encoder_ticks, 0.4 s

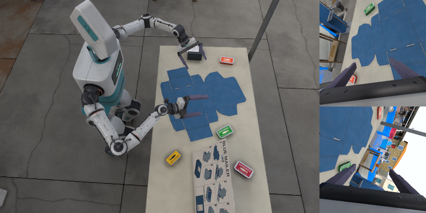R joints 75 50 -78 108 23 -38 -41, 664 -125 1028, 88 39 -28, 16 32 93, 128. L joints 66 55 -54 98 73 -71 -36, 609 255 953, 53 -28 -80, -83 -35 -43, 128. Torso joints 318. Base. Camera 553 -804 2208, -10 47 -87, 99 15 -3
2898,2618,1159,3279,2308,1617,1581,128,2802,2672,1429,3160,2875,1246,1634,128,318,0,0,2048

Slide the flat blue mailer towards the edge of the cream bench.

3020,2520,1011,3269,2436,1436,1722,128,2803,2672,1429,3160,2876,1246,1633,128,317,0,0,2048
